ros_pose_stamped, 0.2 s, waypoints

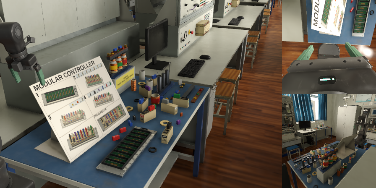R 351 9 415, 28 3 -96, 15 -99 1, 110. Base. Camera -517 -930 886, 82 40 -41, 44 -90 -1
pose: {position: {x: 0.3512, y: 0.0085, z: 0.4148}, orientation: {x: -0.987, y: -0.075, z: -0.144, w: 0.004}}
gripper: {position: 0.1100}
base: {forward: 0.0000, left: 0.0000, turn_left: 0.000}

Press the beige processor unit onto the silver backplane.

pose: {position: {x: 0.3695, y: 0.1285, z: 0.4162}, orientation: {x: -0.984, y: -0.055, z: -0.169, w: 0.009}}
base: {forward: 0.0003, left: 0.0006, turn_left: 0.000}
